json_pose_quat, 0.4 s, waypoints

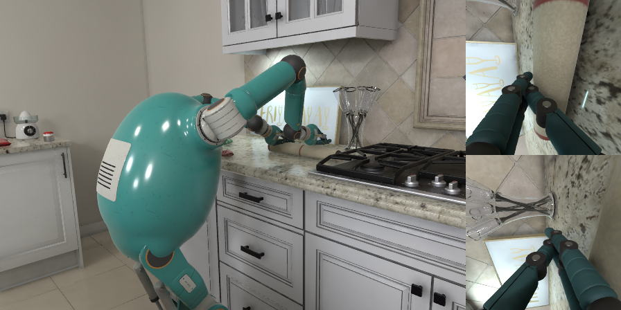R 719 -77 993, 97 8 -23, -23 -3 -97, 0, tips 0 18 145, 12 10 155, -12 9 155. L 637 80 952, 86 5 -52, -52 -2 -86, 0, tips 0 -27 140, 12 -26 158, -12 -20 157. Base. Camera -585 -1148 1242, 58 79 -19, 80 -60 -3
{"right": {"position": [0.719, -0.077, 0.993], "rotation": [0.453, -0.579, 0.530, -0.423], "gripper": 0.000, "thumb": [0.000, 0.018, 0.145], "index": [0.012, 0.010, 0.155], "middle": [-0.012, 0.009, 0.155]}, "left": {"position": [0.637, 0.080, 0.952], "rotation": [0.359, -0.630, 0.601, -0.337], "gripper": 0.000, "thumb": [0.000, -0.027, 0.140], "index": [0.012, -0.026, 0.158], "middle": [-0.012, -0.020, 0.157]}, "base": [0.000, 0.000, 0.000]}

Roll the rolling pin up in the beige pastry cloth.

{"right": {"position": [0.674, -0.081, 0.998], "rotation": [0.454, -0.580, 0.530, -0.421], "thumb": [0.000, 0.035, 0.135], "index": [0.012, 0.008, 0.156], "middle": [-0.012, 0.009, 0.156]}, "left": {"rotation": [0.355, -0.632, 0.603, -0.333], "thumb": [0.000, -0.039, 0.131], "index": [0.012, -0.016, 0.156], "middle": [-0.012, -0.006, 0.155]}}
